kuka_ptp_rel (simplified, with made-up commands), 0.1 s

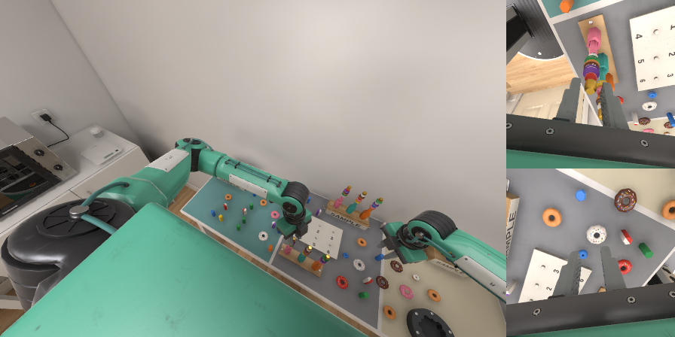R joints 57 55 -80 110 -114 80 111, 507 -277 152, 0 0 -100, -82 -57 0, 25. L joints 61 30 -90 120 68 -77 151, 383 17 176, -11 -22 -97, 88 -47 0, 25. Torso joints 802. Base. Camera 124 38 791, 58 33 -75, 49 -87 0

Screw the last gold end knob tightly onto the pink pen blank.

L: PTP_REL {A1 0.76, A2 -1.65, A3 -1.02, A4 -0.05, A5 -1.28, A6 -2.85, A7 2.02}
